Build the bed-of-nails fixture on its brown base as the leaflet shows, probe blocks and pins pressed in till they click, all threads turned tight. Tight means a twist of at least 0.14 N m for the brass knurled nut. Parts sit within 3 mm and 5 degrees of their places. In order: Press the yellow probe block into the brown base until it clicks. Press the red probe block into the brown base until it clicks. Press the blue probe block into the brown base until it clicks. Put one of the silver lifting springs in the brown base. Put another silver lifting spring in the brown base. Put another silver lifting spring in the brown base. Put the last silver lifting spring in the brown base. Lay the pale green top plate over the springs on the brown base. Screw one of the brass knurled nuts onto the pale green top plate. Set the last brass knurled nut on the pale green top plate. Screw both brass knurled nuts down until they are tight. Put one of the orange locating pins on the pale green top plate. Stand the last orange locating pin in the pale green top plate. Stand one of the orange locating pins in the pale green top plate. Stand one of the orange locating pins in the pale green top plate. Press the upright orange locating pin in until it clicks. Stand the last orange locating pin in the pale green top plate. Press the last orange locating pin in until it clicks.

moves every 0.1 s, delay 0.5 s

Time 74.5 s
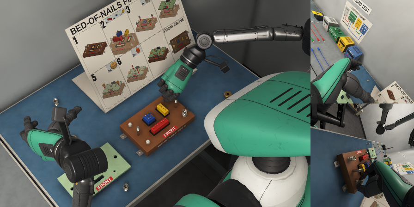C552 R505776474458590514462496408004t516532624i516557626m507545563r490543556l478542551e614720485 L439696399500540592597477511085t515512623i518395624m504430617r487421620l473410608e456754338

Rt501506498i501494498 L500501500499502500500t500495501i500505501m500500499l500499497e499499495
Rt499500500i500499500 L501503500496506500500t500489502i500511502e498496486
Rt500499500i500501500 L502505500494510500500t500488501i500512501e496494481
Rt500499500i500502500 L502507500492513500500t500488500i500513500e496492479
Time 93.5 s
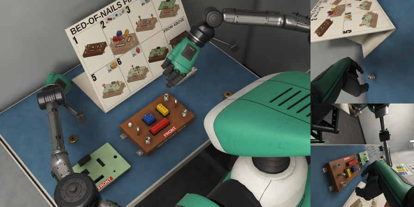C552 R509752473458590514462496408021t515522624i515573625m506543574r490540566l479539559e618714483 L415775476451583525459503409019t515477624i515429625m507457574r490460566l478461559e453727364

L500502500
hold
hold
hold
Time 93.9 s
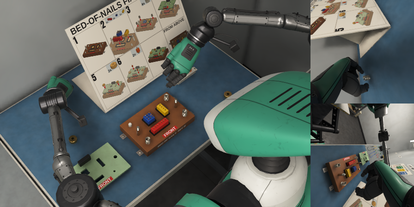C552 R509752473458590514462496408021t515522624i515573625m506543574r490540566l479539559e618714483 L415781476451583525459503409019t515477624i515429625m507457574r490460566l478461559e454730364

Lt500495500i500505500
hold
Li500506500
Lt500496500i500506500
Lt500496500i501506500
Lt500496500i501506500
